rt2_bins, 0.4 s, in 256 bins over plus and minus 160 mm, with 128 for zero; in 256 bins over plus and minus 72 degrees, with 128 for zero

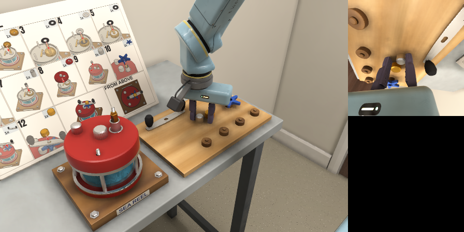R 542 109 30, 0 0 -100, 86 51 0, 31. Camera 137 515 449, 62 -52 -59, -65 -76 -1

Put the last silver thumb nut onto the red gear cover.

0 128 128 128 128 128 128 255
